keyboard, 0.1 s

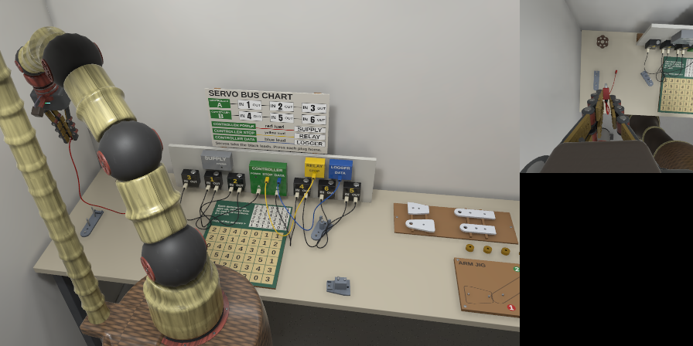R -627 831 1248, 2 98 18, 100 0 -9, 12. Base. Camera 1264, -3 63 77, 100 5 0

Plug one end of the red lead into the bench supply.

> a1 r24 s2 q1 x12
